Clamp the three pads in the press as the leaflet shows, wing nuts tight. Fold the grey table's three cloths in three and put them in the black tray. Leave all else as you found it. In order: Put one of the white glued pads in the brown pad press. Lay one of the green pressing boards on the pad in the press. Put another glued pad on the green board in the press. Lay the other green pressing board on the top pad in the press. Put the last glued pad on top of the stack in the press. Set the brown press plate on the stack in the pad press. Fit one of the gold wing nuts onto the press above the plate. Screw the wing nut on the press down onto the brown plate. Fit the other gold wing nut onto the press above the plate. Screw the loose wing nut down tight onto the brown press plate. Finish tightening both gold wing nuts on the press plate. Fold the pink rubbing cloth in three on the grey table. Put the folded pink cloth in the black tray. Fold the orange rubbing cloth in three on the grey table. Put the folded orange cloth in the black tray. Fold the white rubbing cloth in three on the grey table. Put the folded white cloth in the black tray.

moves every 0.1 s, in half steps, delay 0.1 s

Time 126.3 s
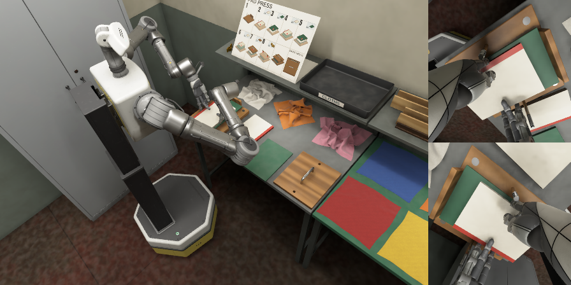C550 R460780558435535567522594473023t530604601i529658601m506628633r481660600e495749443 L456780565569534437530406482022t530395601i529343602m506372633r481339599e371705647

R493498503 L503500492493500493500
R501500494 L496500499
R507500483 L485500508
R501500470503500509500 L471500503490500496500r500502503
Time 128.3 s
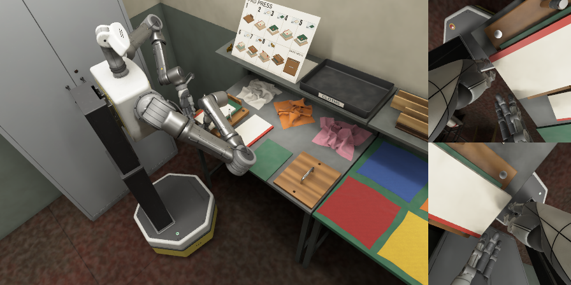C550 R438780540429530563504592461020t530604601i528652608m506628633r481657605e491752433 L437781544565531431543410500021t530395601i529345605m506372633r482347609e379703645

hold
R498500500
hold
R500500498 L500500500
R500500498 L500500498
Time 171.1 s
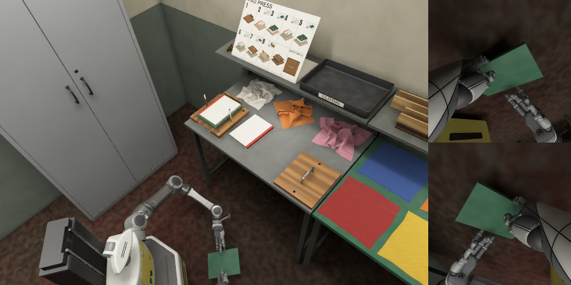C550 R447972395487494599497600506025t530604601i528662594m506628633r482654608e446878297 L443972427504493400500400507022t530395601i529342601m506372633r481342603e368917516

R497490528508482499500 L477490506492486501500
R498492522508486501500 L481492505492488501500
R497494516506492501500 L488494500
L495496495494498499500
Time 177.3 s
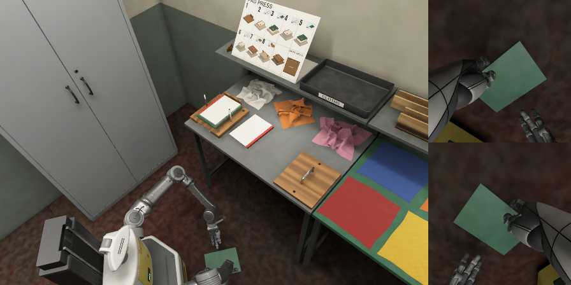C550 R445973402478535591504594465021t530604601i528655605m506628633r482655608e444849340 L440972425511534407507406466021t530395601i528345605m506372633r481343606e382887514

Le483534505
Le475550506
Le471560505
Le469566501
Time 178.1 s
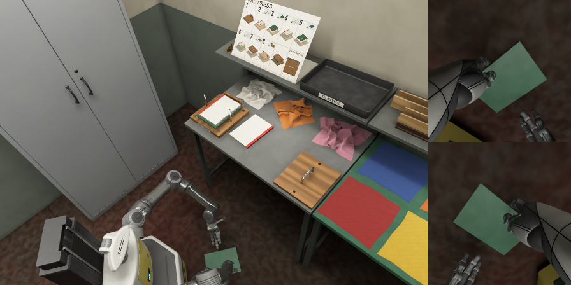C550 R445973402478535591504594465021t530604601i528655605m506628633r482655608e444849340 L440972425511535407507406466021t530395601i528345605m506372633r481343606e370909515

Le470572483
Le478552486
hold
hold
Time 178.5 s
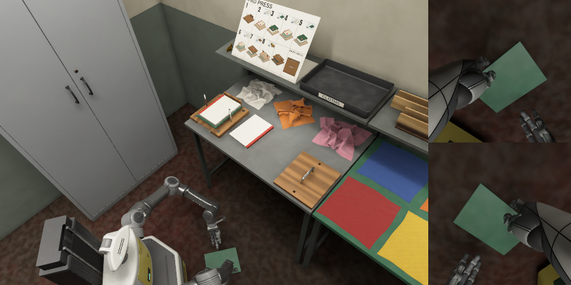C550 R445973402478535591504594465021t530604601i528655605m506628633r482655608e444849340 L440972425511534407507406466021t530395601i528345605m506372633r481343606e366919512

hold
hold
R497500506502500498500
R493504519505500495500
R488510536510502491500
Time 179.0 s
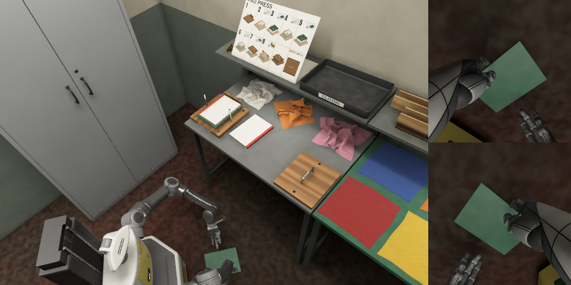C550 R445973404479534592506594466021t530604601i528655605m506628633r482655608e445850339 L440972425511534407507406466021t530395601i528345605m506372633r481343606e366919512

R487512555514502488500
R487510567515506484500
R488508571513510482500
R493504568509512481500e514600442
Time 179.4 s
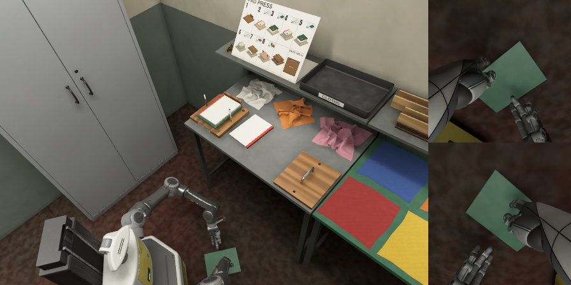C550 R442975417485527595514596475021t530604601i528655605m506628633r481655608e448863332 L440972425511534407507406466021t530395601i528345605m506372633r481343606e366919512

R501500557503514484500e509610433
R510496538496516487500e501620423
R515492517489514492500e491620419
R520496491484510499500e482618416
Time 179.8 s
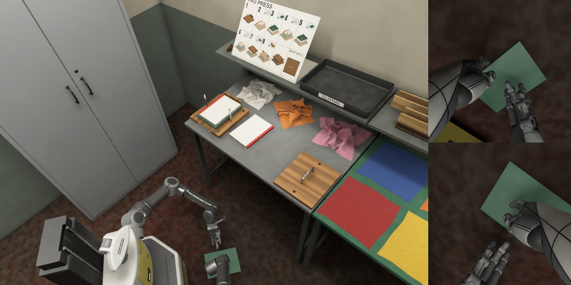C550 R444975425497531595521593470021t530604601i528655605m506628633r481655607e448886318 L440972425511534407507406466021t530395601i528345605m506372633r481343606e366919512

R519494471483504507500e473610418
R516496454482500513500e465604419
R512494443485494518500e460594424
R506494438489490518500e459580432
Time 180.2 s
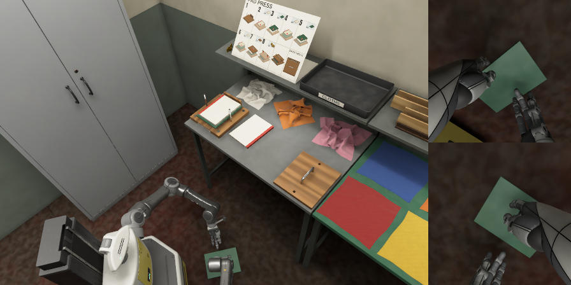C550 R447975419495543590515590458021t530604601i528655605m506628633r481655607e444901306 L440972425511534407507406466021t530395601i528345605m506372633r481343606e366918512

R502494440491490519500e461566443
R500492449495490515500e467552456
R498494461498492512500e475536467
R498496477501494506500e483522481
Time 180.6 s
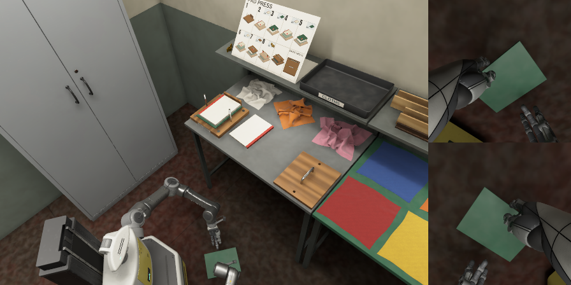C550 R447974406482547586506588453021t530604601i528655605m506628633r481655607e436916292 L440972425511534407507406466021t530395601i528345605m506372633r481343606e366919512

R500498490e491510492
Re498504500
R500498500500500500500
hold
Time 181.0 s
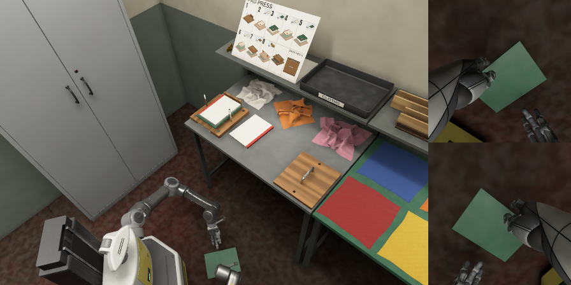C550 R447974405481547586506588453021t530604601i528655605m506628633r481655607e435917291 L440972425511534407507406466021t530395601i528345605m506372633r481343606e366919512

R500500500 L500500498
R500510502498500500500 L503508494504498499500
R499520506 L506518489510498500500
R497528508496502499500 L509526483514498500500
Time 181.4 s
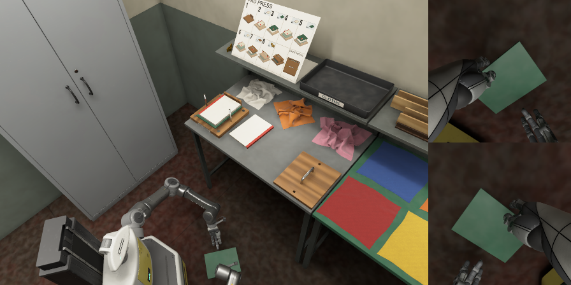C550 R447976405481548586506588453021t530604601i528655605m506628633r481655607e435918293 L441974424512537408507407464021t530395601i528345605m506372633r481343606e368919511

R496532510494502499500 L510532479516498501500
R498534510 L510534477518498501500
R498534510496500499500 L510534479518498501500
R497532508 L509532483514498500500
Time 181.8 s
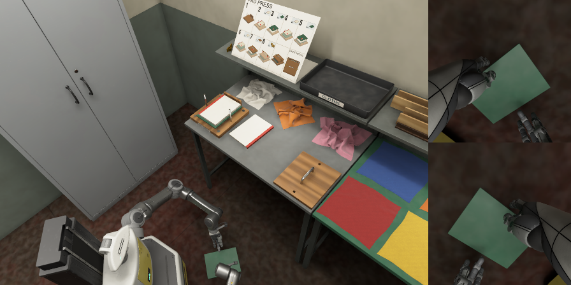C550 R446983407481550584506586450021t530604601i528655605m506628633r481655607e435921296 L443982420513548413508412453021t530395601i528345605m506372633r481343606e375920507

R499528506 L506530487508498499500
R499524504498502498500 L504528490
R500520502 L501524494504500501500
R500516502r500501498 L499518496502500500500
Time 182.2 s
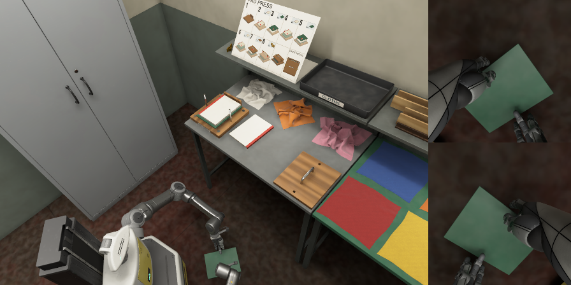C550 R446988408482551584506586449021t530604601i528655605m506628633r481656607e434923298 L444988418513551415509414450021t530395601i528345605m506372633r481343606e377922504

R500514500 L500514498
R500508500 L500510500
hold
hold
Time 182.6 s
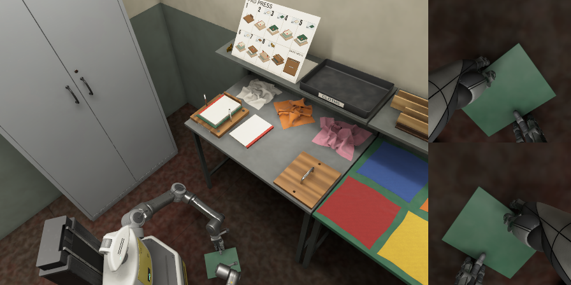C550 R446991408482552584506586449021t530604601i528655605m506628633r482654609e433924299 L444991418513551415509414450021t530395601i528345605m506372633r481343606e377924503

Rr499503496
hold
R499498504502502502500 L502498498498498502500
R499498508504502503500 L505498495493496503500
R499494506512502502500 L503496494488498500500
R499490504522502504500 L500490498480500497500
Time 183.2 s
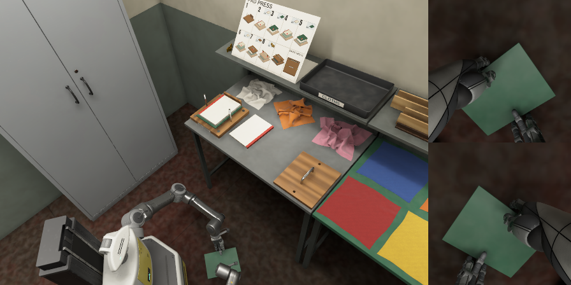C550 R446991409482550585505586450021t530604601i528655605m506628633r481655607e433925298 L445990417514549414511413452021t530395601i529344604m506372633r481343604e376925503

R500488502526502504500 L500488500474500496500i500502502r500502503
R499488504526500504500i500499501 L500490498474500496500r500504504
R499492506520500501500 L501494494483500495500i500504506r500506507
Ri501497504
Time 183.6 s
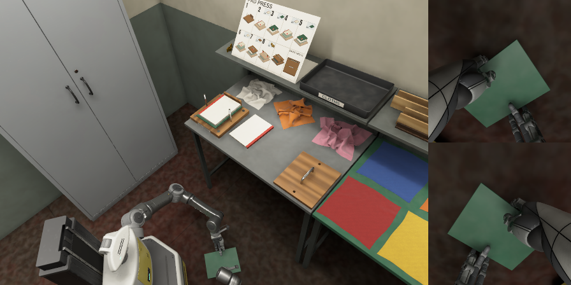C550 R447988409481538590502592461023t530604601i528658600m506628633r481659602e429928293 L445988418514538409509408463023t530395601i528341599m506372633r481339600e371927504

Rr501497503 Lr501508509
R496498510508502501500
Li500505506
hold
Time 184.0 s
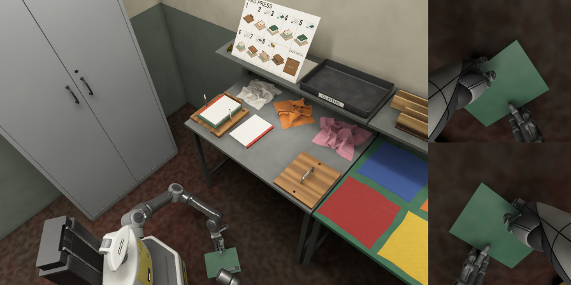C550 R446988408482538591502592462023t530604601i529658601m506628633r481659602e429928293 L445988419514538409509408462023t530395601i528341600m506372633r480340600e372927504

R498496510i500497504 L500496488488500498500r502508509
R499494504516500503500 L499494494482500497500
R498492498522500504500 L498492500476500496500i500504505
R499490492526502502500 L497492506473498493500r500508510
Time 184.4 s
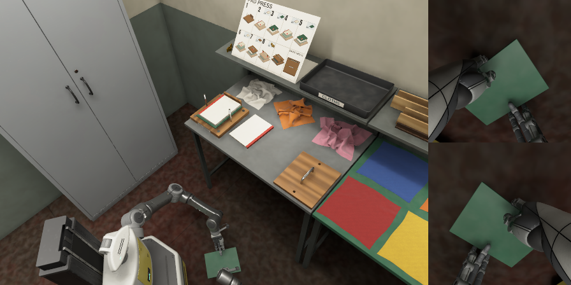C550 R447987408481534592502594466023t530604601i529658600m506628633r481659602e427930291 L445987419514534407508406467023t530395601i529341599m506372633r481340600e369928505

R500490490530502503500 L497490508469498493500
R500490488532502505500 L496490510466500494500i500503505r500508510
R500488486534502506500 L496490512466500494500r501509510
R500488486534500506500 L496490512465498494500i499503504
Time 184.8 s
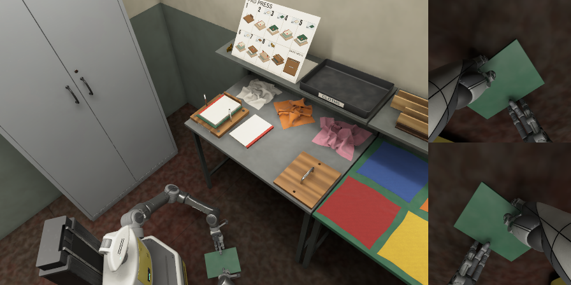C550 R447985404481518596499598481023t530604601i529658600m506628633r481659602e420935284 L444985423515519403505402482023t530395601i529341600m506372633r481340601e362932506

R500488486534500506500 L496488512465498494500i500502503
R500486488534502506500r500497504 L496488512465498494500i500502502
R500486488534502506500 L496486512465498494500
R502486488535502506500 L496486512465498492500r500509511
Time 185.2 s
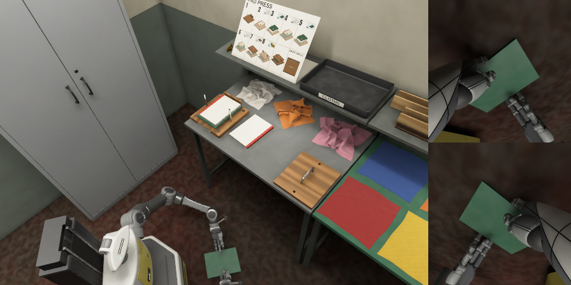C550 R448983399480501598496600498023t530604601i529659600m506628633r481660602e412941279 L443983428515500401503400500023t530395601i529341600m506372633r481341601e355937504

R500484488535502506500r500496505 L496484510467498492500i500501501r500509511
R499482492532502505500 L497482506468500495500
R499476496528502505500 L500476502472500495500r501510511
R497472504522502504500 L501472496i500500499
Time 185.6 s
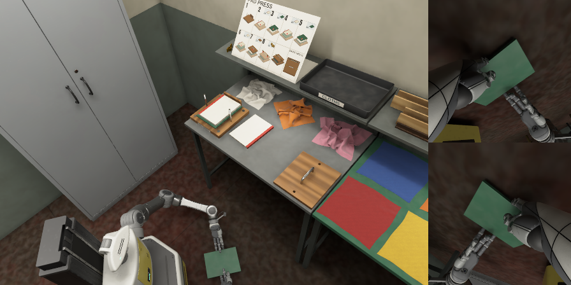C550 R449979395480486597493599513023t530604601i528659599m506628633r481660601e405946278 L442979432515486402500401515022t530395601i528342601m506372633r481341602e351941502

R497468508 L500470490484498497500
R496470512r500495506 L500470488r501510510
R496474512 L500474488i500499498r501510511
R496482513i500496505 Lr501510511
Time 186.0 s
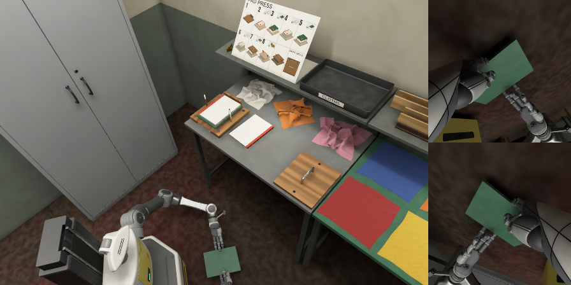C550 R449975394481484597493599514023t530604601i528659599m506628633r481660602e405945276 L442975432515484402500401516022t530395601i528342601m506372633r481342603e350940504

R496488513 L502488486r501511511
Rr501496505
Lr501512512
Li501498498
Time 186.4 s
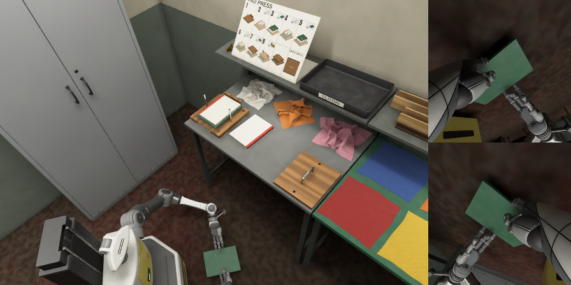C550 R449974394481484597493599514023t530604601i528659600m506628633r481659602e405945276 L442974432515484402500401516023t530395601i528341600m506372633r480342603e350940504

Lr501512512
Ri500497504 B499501506
Li500501501r502512513 B498503518
Rr499495505 B497506532
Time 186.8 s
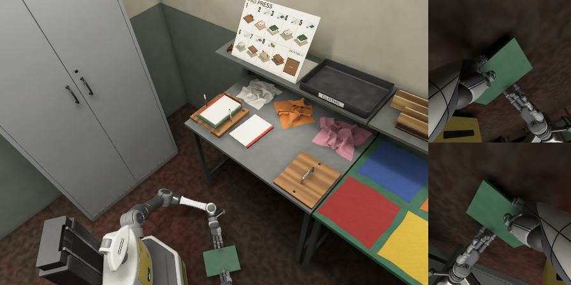C550 R448974398478484596493599514023t530604601i529659600m506628633r482660602e407945278 L440974435517484403499401516023t530395601i529340598m506372633r480342602e347940505

Lr503513513 B496508544
B495510556
Li499500501r503513514 B494512566
Ri500497503r500495506 B494514573
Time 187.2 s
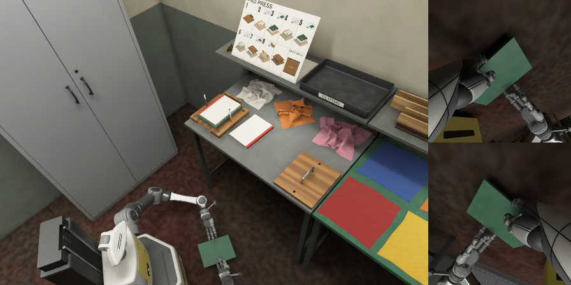C550 R440974421464484592490599513022t530604601i528657602m506628633r481660601e417945296 L426974456531484406497401516023t530395601i528340598m506372633r481342603e324940511

Ri500498502r500497504 Li501505506r500502502 B493514577
B492514578
Li501504505r499503504 B492514578
Rr501496505 B493514574
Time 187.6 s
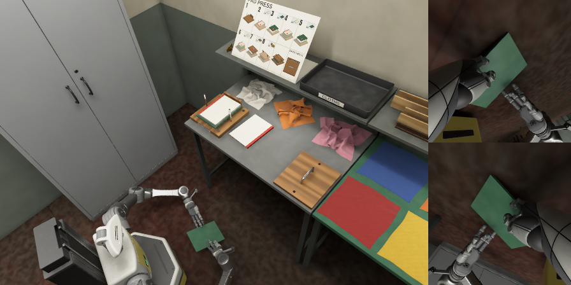C550 R421974451444483581487598511021t530604601i528655604m506628633r480661600e427946325 L401974483551482416492402516021t530395601i529345604m506372633r481336595e289940513

L503496492 B494512568
B495511558
R493494505508502503500 B496509547
B497506534
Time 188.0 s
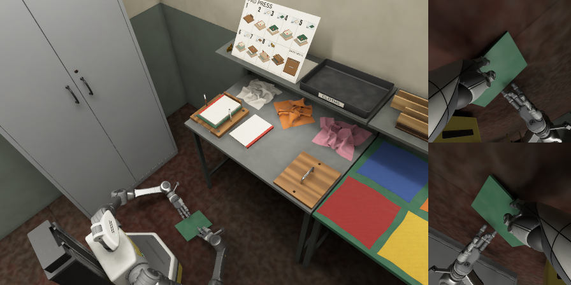C550 R405974470433483572485598510021t530604601i528655604m506628633r480660601e430946344 L380974498564482425489402515021t530395601i529345605m506372633r480335593e266940511

B498503521
R495496505
hold
hold
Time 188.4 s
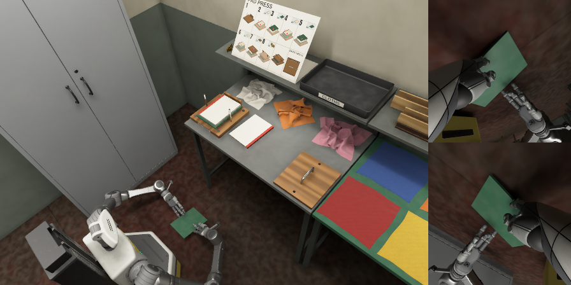C550 R399974476429483568485598509021t530604601i528655604m506628633r480660601e430946353 L372974502568482429489402514021t530395601i529345605m506372633r480335593e256940508

hold
R493492505 L505494493
R493484505e486502500 L505484493e504500490
R493470505e486488502 L505470495e504486490
R493454505e486474502 L505454495e504472490
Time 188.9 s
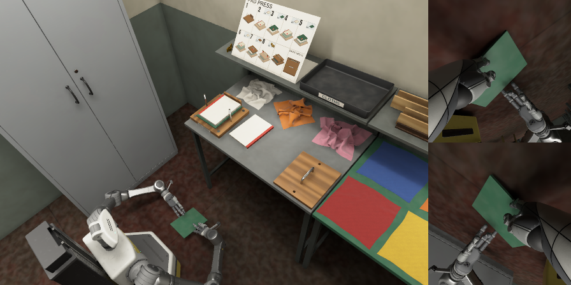C550 R399971475429483568485598509021t530604601i528655604m506628633r480660601e430943353 L372971502568482429489402514021t530395601i529345605m506372633r480335593e256938508

R493444505e490466500 L505446493e501466492
R493438505e492464501 L505438493e501462494
R493444505e490466500 L505444493e503466492
R493450505e488470502 L505450493e504468490
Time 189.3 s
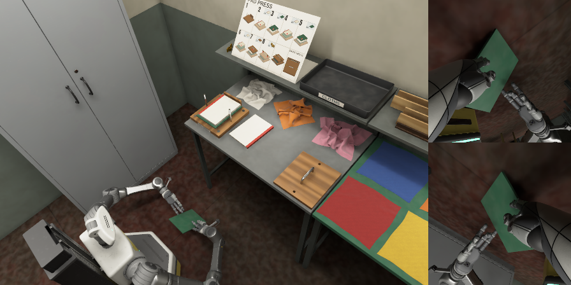C550 R399961475429483568485598509021t530604601i528655604m506628633r480660601e431934352 L372961502568482429489402514021t530395601i529345605m506372633r480335593e256928509

R495454505e486472502 L505454493e504470490
R495454505e486472502 L505452493e504470490
R493452505e488470502 L507450493e504470490
R493454505e488470502 L505454493e506470491
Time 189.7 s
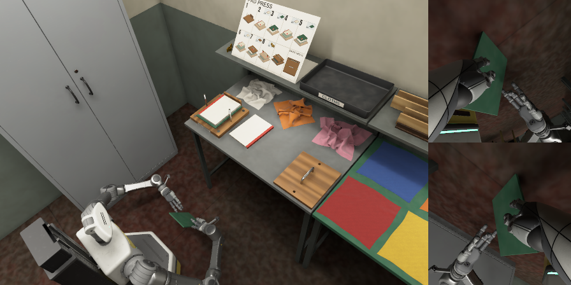C550 R399952475429483568485598509021t530604601i528655604m506628633r480660601e431925353 L372952502568482429489402514021t530395601i529345605m506372633r480335593e256919509

R493452505e486470502 L505452493e506470491
R493452505e486470502 L505452493e504470488
R493456505e484472501 L507456493e506470489
R493466505e481476503 L505466493e508476487
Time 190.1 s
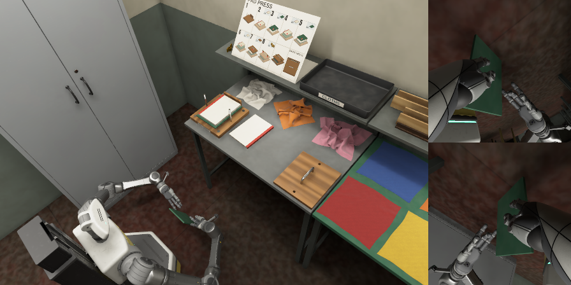C550 R399943475429483568485598509021t530604601i528655604m506628633r480660601e431916353 L372943502568482429489402514021t530395601i529345605m506372633r480335593e256910509

L505480493
R493492505
hold
hold
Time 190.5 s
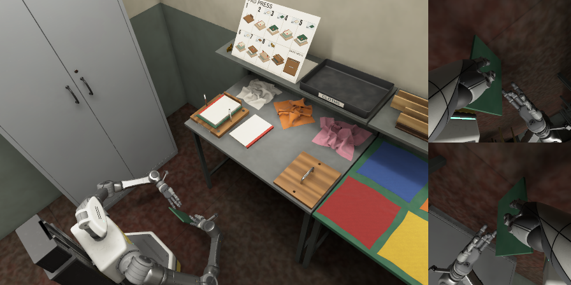C550 R399942475429483568485598509021t530604601i528655604m506628633r480660601e430914353 L372942502568482428489402514021t530395601i529345605m506372633r480335593e256908508

hold
hold
R497488508505504505500 L509488497
R500482510 L512482500495496495500
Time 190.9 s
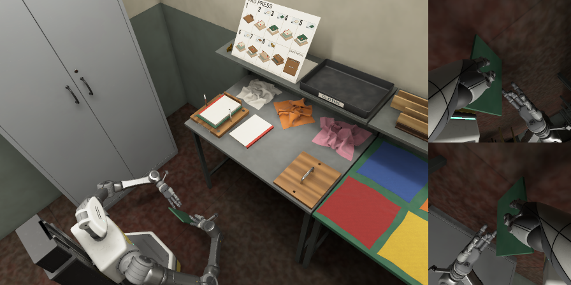C550 R399941476429483568485598509021t530604601i528655604m506628633r480660601e430913353 L372941502568482429489402514021t530395601i529345605m506372633r480335593e256908508

R504474515505506505500 L513474504495494495500
R506470515505508505500 L515470507495492495500
R509466518505510505500 L519464509495492493500
R513462520507510505500 L522460512495490493500
